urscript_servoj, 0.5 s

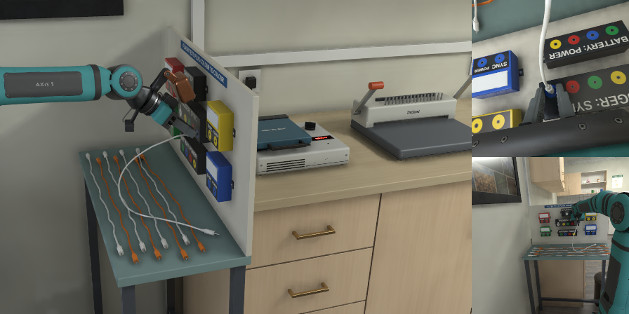R joints 16 -14 110 -18 36 23, 644 -214 221, 67 -38 -64, 50 87 0, 21. Base. Camera -421 -1255 797, 71 58 -40, 65 -76 3
servoj([0.2865, -0.2422, 1.9173, -0.3109, 0.6258, 0.4040])
rq_move(206)
set_base([0.000, 0.000, 0.0000])

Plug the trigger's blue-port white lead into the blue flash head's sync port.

servoj([0.2787, -0.2869, 1.9065, -0.3020, 0.6843, 0.4015])
rq_move(178)
